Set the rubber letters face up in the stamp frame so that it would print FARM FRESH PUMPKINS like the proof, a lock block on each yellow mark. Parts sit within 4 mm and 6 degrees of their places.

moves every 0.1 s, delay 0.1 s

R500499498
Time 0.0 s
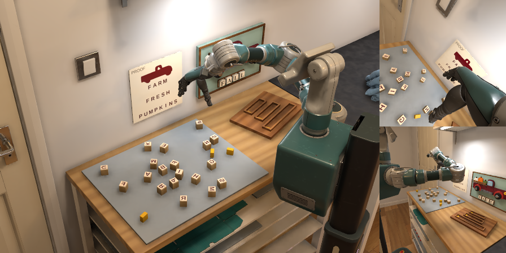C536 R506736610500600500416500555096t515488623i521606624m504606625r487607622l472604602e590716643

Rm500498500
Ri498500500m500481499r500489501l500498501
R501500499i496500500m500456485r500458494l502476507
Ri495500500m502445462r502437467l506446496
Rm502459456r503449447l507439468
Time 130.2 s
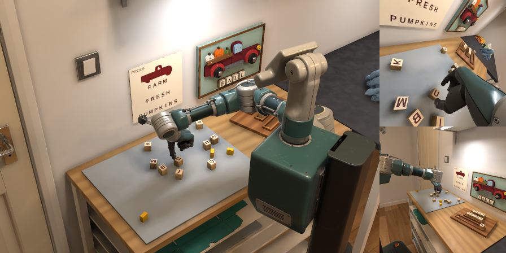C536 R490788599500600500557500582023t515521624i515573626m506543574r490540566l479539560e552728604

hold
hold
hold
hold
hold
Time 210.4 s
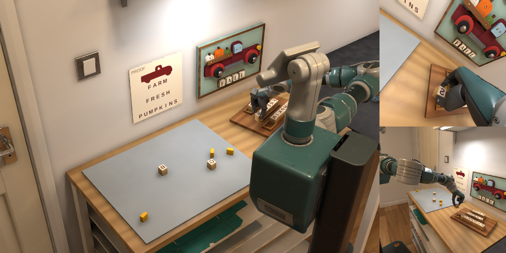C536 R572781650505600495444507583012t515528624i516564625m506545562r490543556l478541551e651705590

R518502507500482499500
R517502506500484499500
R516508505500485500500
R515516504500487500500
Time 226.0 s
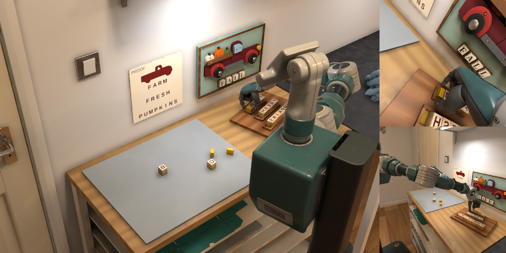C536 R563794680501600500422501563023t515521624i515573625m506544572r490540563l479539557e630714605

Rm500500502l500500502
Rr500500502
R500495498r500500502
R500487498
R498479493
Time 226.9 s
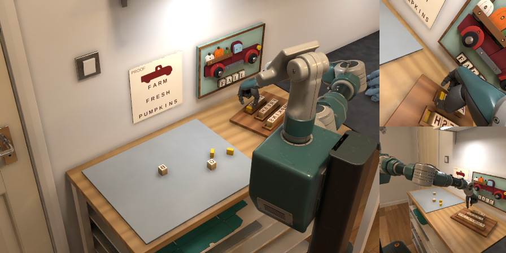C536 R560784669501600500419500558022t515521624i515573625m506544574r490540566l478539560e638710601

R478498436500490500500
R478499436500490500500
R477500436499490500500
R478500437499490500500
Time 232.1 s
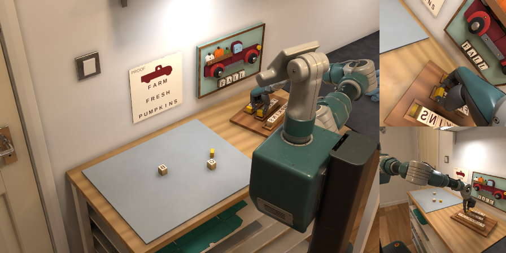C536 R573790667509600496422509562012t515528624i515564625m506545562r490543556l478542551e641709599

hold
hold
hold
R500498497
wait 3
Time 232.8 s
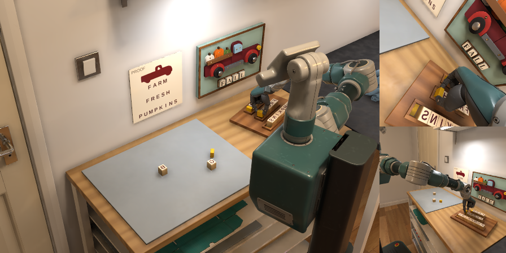C536 R573790667509600496422509562012t515528624i515564625m506545562r490543556l478542551e641709599

R500500500
R500502501499501500500
R500503502498502500500
R499504502
R499504501
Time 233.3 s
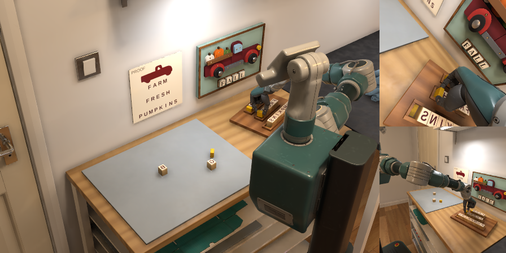C536 R573791668509599494423510563012t515528624i515564625m506545562r490543556l478542551e640710600

R500504499501500501500
R500499498500500500500
R499498500
hold
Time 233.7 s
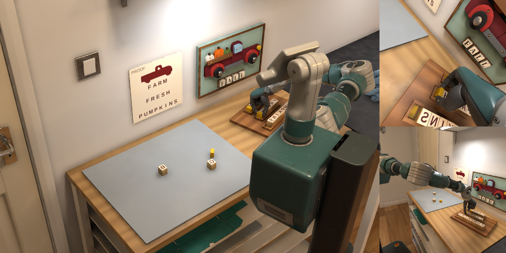C536 R573792669509599494423510563012t515528624i516563625m506545562r490543556l478542551e639710600

hold
hold
hold
R499497499
R499496499
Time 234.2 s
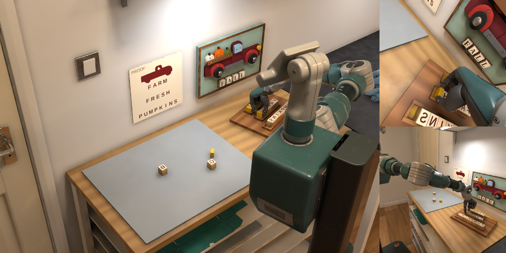C536 R573792669509599494423511563012t515528624i516563625m506545562r490543556l478542551e639710600

R499495498
R499495496501501501500
hold
hold
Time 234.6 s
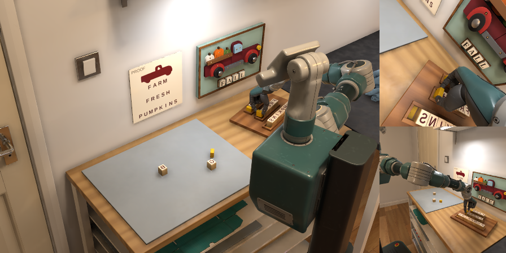C536 R573790668508600494424510564012t515528624i516563625m506545562r490543556l478542551e640709600

hold
R500499498
R500499498
R501500499499499499500
R501502501
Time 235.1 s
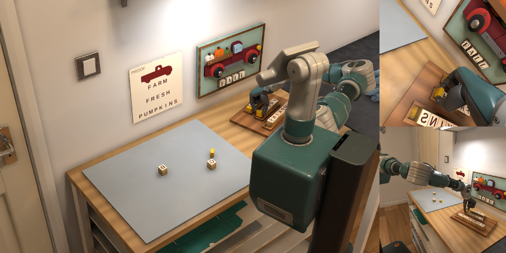C536 R573791668509599494423511563012t515528624i516563625m506545562r490543556l478542551e640710600

R499503501
R499504500
R500504499501500502500
R500499499500500500500
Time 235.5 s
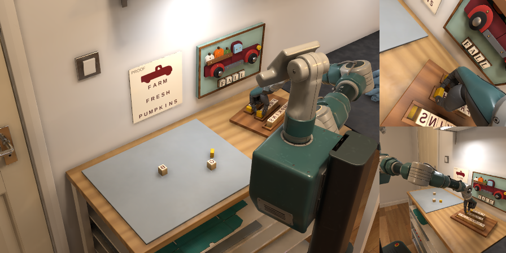C536 R573792669508600494423510563012t515527624i516563625m506545562r490543556l478542551e639710600

R499499500
R498499500
hold
hold
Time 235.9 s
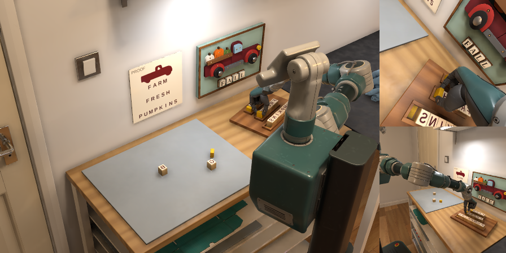C536 R573792669509599493423512563012t515527624i516563625m506545562r490543556l478542551e639710600

hold
R498497500500500500500
R498496500
R499495497
R499495495500500501500
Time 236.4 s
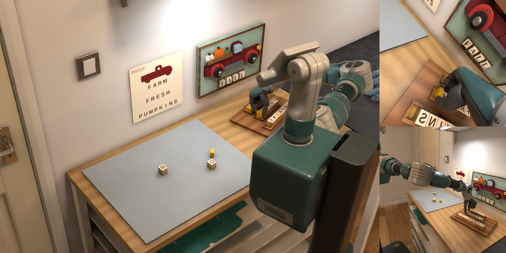C536 R573791669509599493423512563012t515527624i516563625m506545562r490543556l478542551e639710600

R500496495
hold
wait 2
R500500499
R501502501
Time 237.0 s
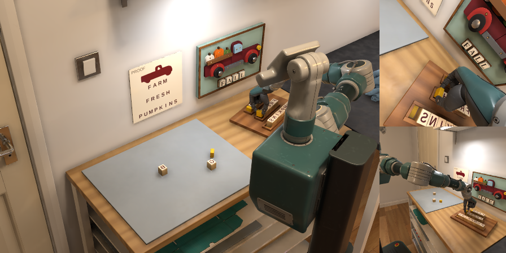C536 R573790668509599492423512563012t515528624i516563625m506545562r490543556l478542551e640710600

R501504501500500499500
R499504501
R499504500502500501500
R500499498500500500500t500515496i501489497
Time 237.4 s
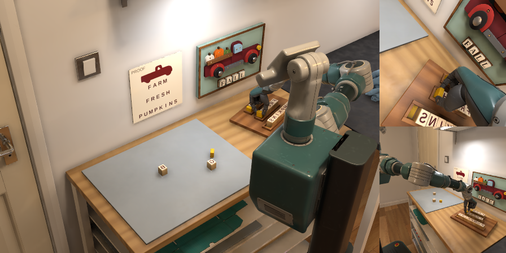C536 R573792669509599493423512563012t516527624i516563625m506545562r490543556l478542551e639710601

hold
hold
hold
hold
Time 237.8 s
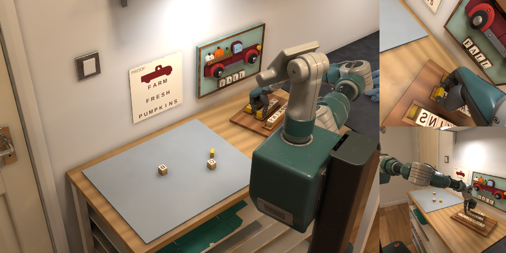C536 R573792669510599492423513563012t515528624i515564625m506545562r490543556l478542551e639710601

hold
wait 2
R500498499
R500497498
R501496496501500500500
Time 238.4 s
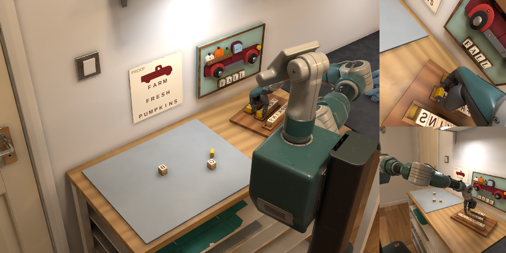C536 R573791669510599492423513563012t515528624i515564625m506545562r490543556l478542551e639710601

R501495495
R501497495501500500500
hold
hold
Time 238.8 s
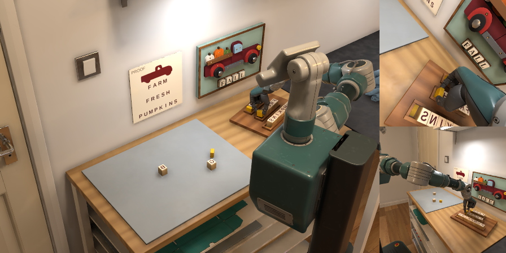C536 R573790668510599493423512563011t514528624i515564625m506545562r490543556l478542551e640709600

hold
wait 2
R501501500500501502500
R501503501500502503500
R500504501500502502500
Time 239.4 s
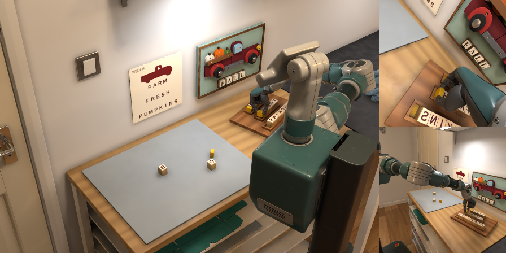C536 R574791668508599493424511564011t514528624i515564625m506545562r490543556l478542551e640709600

R499504500
R500504499502500502500
R501503498504500505500
R502502498504500505500
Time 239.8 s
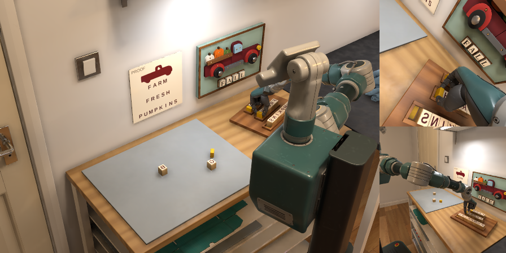C536 R573793668505600494424507565011t514528624i515564625m506545562r490543556l478542551e641709599

R502502498504500504500
R501502498
Rt502512497i502490497
R500501499t501505499i501496499
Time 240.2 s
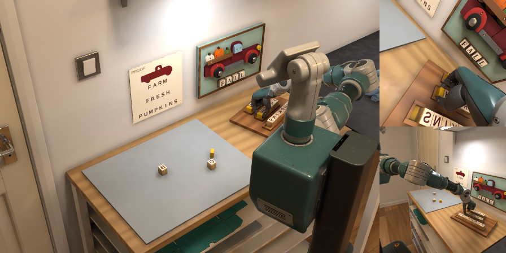C536 R574794668500600499424501565011t514528624i515564625m506545562r490543556l478542551e642709598

Rt500499500i500501500
hold
Rt499498500i499502500
Rt500498500i500502500
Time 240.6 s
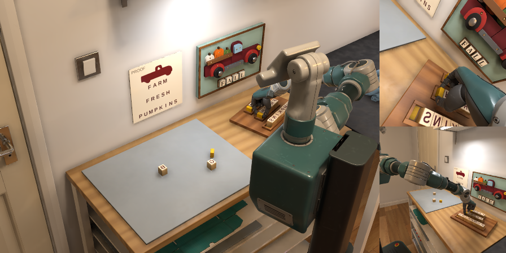C536 R574794668500600499424501565014t515526624i515565625m506545562r490543556l478542551e642709599

Rt500495500i500506500m500500501r500499501l500500501
Rt500495500i500506500m500499505r500498504l500498504
R499499498500500501500t500497500i500505500m500499506r500499503l500499503
Rm500500506r500499506l500499504
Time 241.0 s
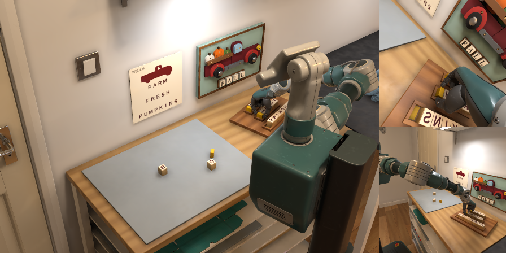C536 R574794668500600499424501565021t514521624i515571625m506544565r490542558l478541553e642709599

R500499498m500500506
Rm500500505r500500504l501498504
Rm500499504r500500502
Rm500500502r500500502l501499503
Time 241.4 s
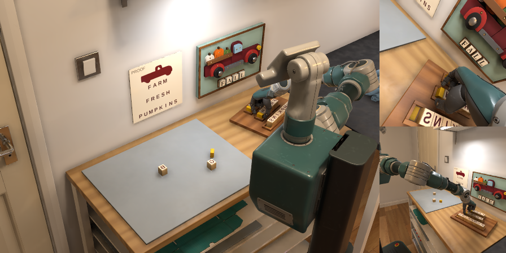C536 R574794668499600498424500565022t514521624i515573625m506544573r490541563l478539557e642709598

hold
R500498498r500500501
R500491498r500499501
R499483497500501500500
R492477490500504500500
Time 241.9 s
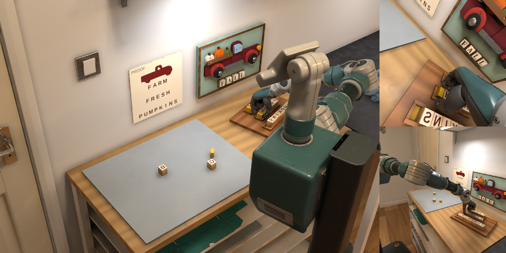C536 R574792668499600498424500565022t514521624i515573625m506544574r490540566l479539559e643708598

R485476482500508500500
R481482478501510500500
R480491476501511499500
R479497475500512500500
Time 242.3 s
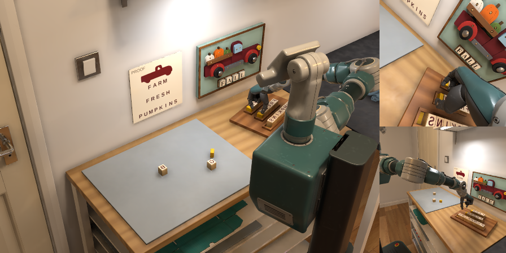C536 R568784661499600499432500573022t514521624i515573625m506544574r490540566l479539559e645705596

R478498474500512500500
R471498467500516500500
R462499458500520500500
R458499453501522500500
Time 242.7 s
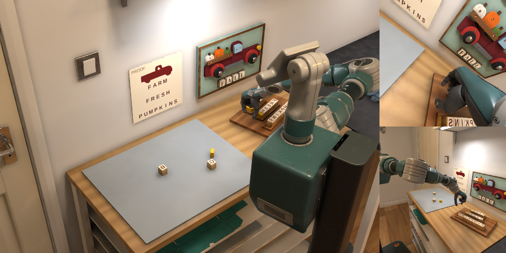C536 R556783649500600499449501586022t514521624i515573625m506544574r490540566l479539559e641708599

R458499452501523500500
R458499453501524500500
R459500453500523500500e445529522
R462500456500521500500
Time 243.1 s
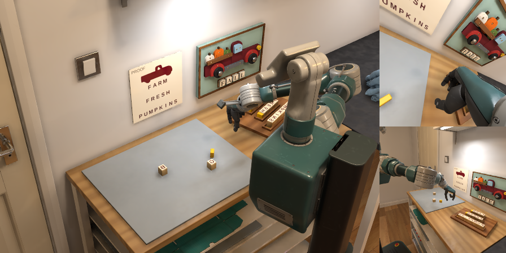C536 R538783629499600500480500598022t514521624i515573625m506544574r490540566l479539559e623720608

R466501460500519499500
R473504466500516499500
R479507474500512499500
R488509484500507500500
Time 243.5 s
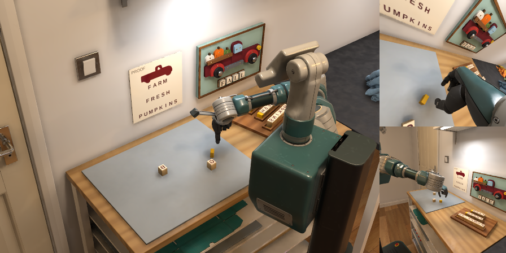C536 R524784614500600500506500600022t514521624i515573625m506544574r490540566l479539559e601731612

R495510492500503500500
R499507497
hold
R500500499
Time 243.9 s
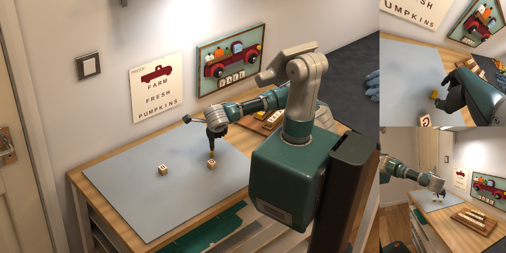C536 R522788611500600500510500599022t514521624i515573625m506544574r490540566l479539559e598733612

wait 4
R501500499
hold
hold
R500499499
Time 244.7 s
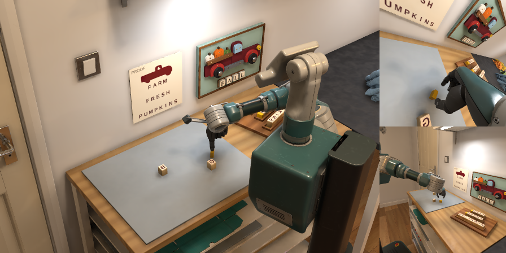C536 R522788611500600500510500599022t514521624i515573625m506544574r490540566l479539559e599733612

hold
R499501499500501500500
R499506497
R499512497501501500500
R499514498
R500514498t501504500i500496500
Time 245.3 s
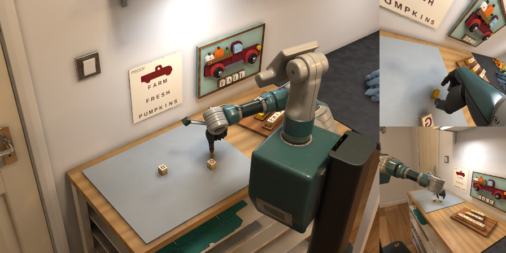C536 R522792611500600501511499599022t514521624i515573625m506544574r490540566l479539559e597735611

R500511498
R500507499t501504500i500495500e499499500
Rt500503500i500495500
Rt500503500
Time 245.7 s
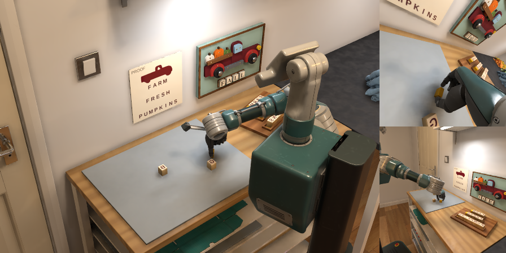C536 R522796611500600501511499599016t515525624i515569625m507544574r490540566l479539559e597736611

Rt500503500i500495500
Rt500504500i500495500
Rt500501500i500498500
Rt500507499i501493498m500500499r500500499l500500499
R500496498t501512497i502488496m500500497r500500497l501500497
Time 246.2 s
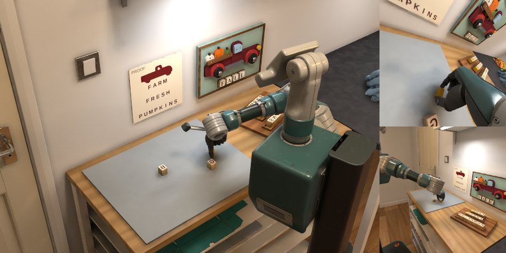C536 R522796611500600501512499599013t515527625i515565626m507544574r490540566l479539559e597736611

R500488498t501514496i502487496
R501479500t501516496i502486496m500500497r500500497l501501497
R504473501499499500500m500500497r500500497l501501497
R513472508499494500500m500500497
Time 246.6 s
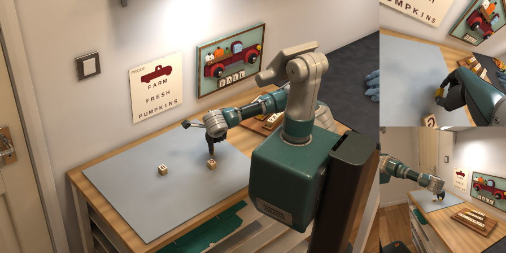C536 R522790611500600501511499599011t515528624i515564625m507544570r490540562l479539556e598733612

R529476519499486499500m500500497r500500497l500500498
R542483529498479499500
R549490533497475499500m500500497r500501497l500500498
R550494534498474500500
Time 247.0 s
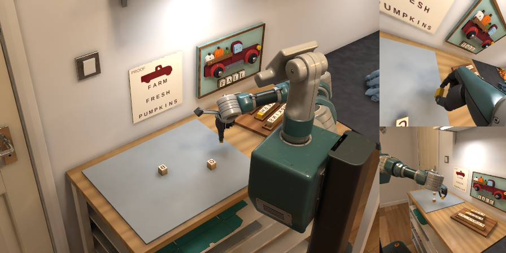C536 R535781621501600498488502599011t515528624i515564625m507544567r490540559l479540553e624719608

R550498535498474499500m500500497r500501498l500501499
R550499535498474499500
R550500535498474499500
R549499533498475499500m500501498r500501499l500501499e529478474
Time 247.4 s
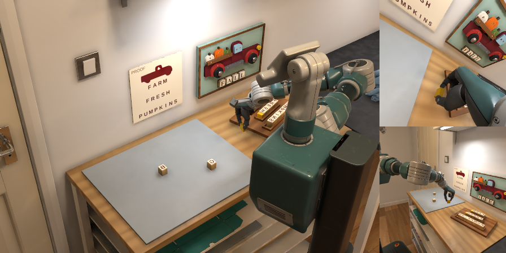C536 R557781635504600496452506588011t515528624i515564625m507544564r490541557l479541552e646704595

R545499530499477499500e520485480
R537500526500480499500
R530504521500484499500r499501499
R521507515500489500500
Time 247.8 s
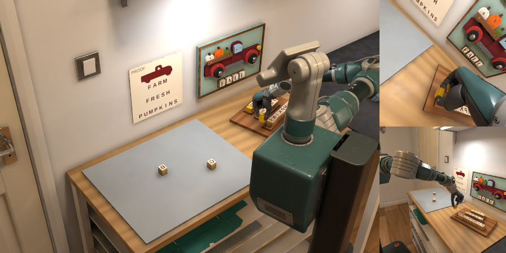C536 R575781648507600496428508568011t515528624i515564625m507545562r490542556l478541551e652699589

R511510507500494500500
R504509501500497499500
R500505498
hold
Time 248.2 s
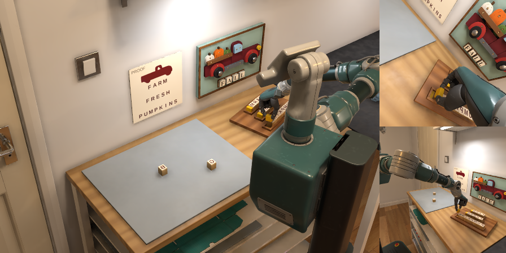C536 R580785651507600496422508562011t515528624i515564625m507545562r490542556l478542551e651699589

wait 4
R499499498
hold
hold
hold
R499504498499501500500
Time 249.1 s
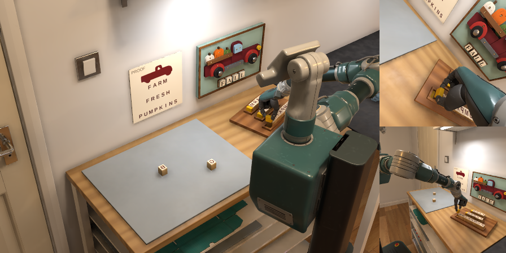C536 R580785651507600496422508562011t515528624i515564625m507545562r490542556l478542551e651699589

R499509498498501501500
R500512499497502501500
R500511499
R499506498499501500500
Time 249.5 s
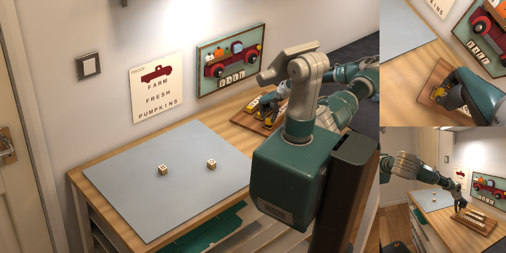C536 R579790651506600493424510564011t515528624i515564625m507545562r490542556l478542551e650701591

hold
hold
R500500499
R500501501499501500500
R501503502498502500500
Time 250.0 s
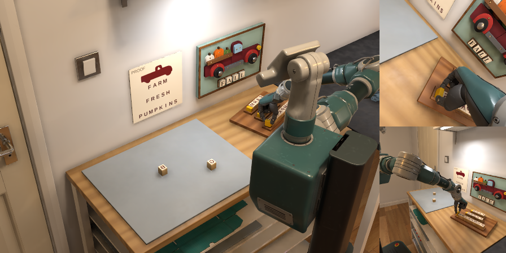C536 R579790651506599492424510564011t515528624i515564625m507545562r490542556l478542551e650701591

R500503502
R499504501
R500504499501501502500
R501504498503501504500
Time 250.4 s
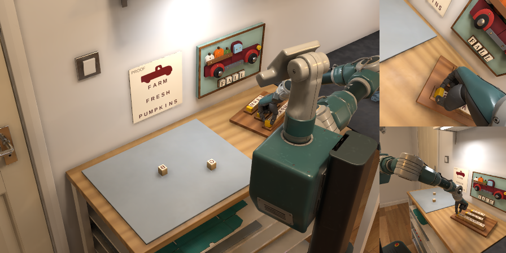C536 R579792652506599490425511565011t515528624i515564625m507545562r490542556l478542551e649702592

R502503497504500504500
R502503497504500504500
hold
R500501498501500501500t502513496i502488496
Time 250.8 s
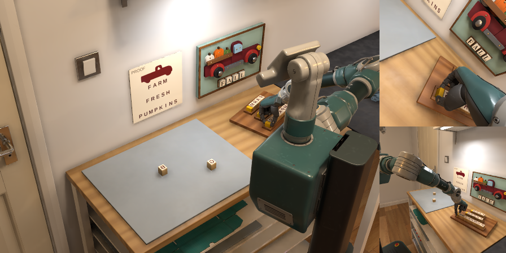C536 R580793652500600495425503566011t515528624i515564625m507545562r490542556l478542551e650700591

Rt501505499i501495499
R500501499t500499500i500501500
hold
Rt500499500i500502500
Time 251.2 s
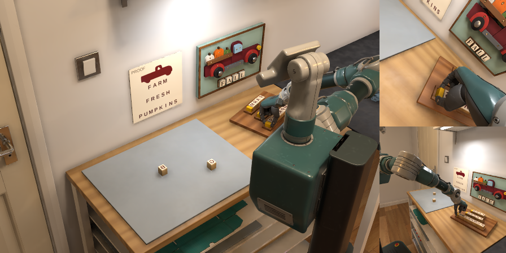C536 R580794652500600496425503566014t515526625i516565626m507545562r490542556l478542551e650701591

Rt500498500i500502500
Rt500496500i500505500m500500501r500500501
Rt500494500i500507500m500499505r500498503l500499501
Rt500496500m500499506r500498506l501498505
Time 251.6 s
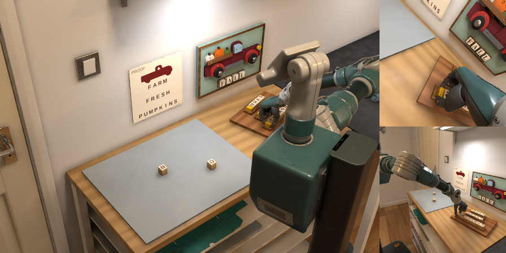C536 R580794652500600495425503566018t515524625i516569626m507545563r490542556l478542551e650701591

Rm500500506r500499504l500499504
Ri499501500m499500506r500500503l500499503
Rm499500505r500500502l500500502
Rm500499504
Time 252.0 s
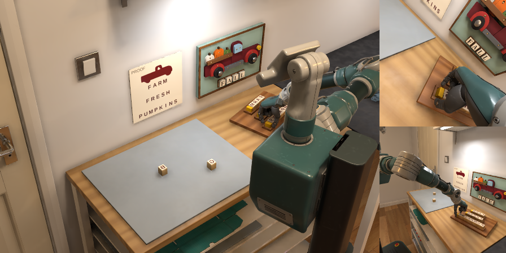C536 R580794652500600495425503566023t515520625i515573626m506544571r490541562l478540555e650701591

Rm500500502r500500502l501500502
Rm500500502r500500502
Rr500500502l500500502
R499492498r500500502l500500502
R499483498
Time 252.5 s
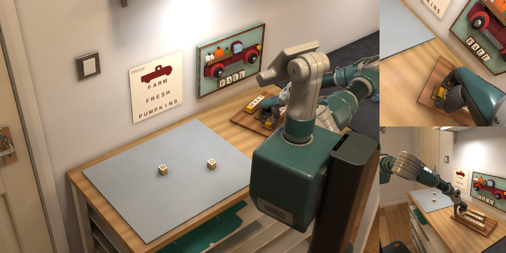C536 R580793652500600495425503566023t515520625i515573626m506543574r490540565l478539559e650700591

R499475497
R498471495t500499500i500501500
R494468491t500493500i500507500
R490467485t500488500i500512500
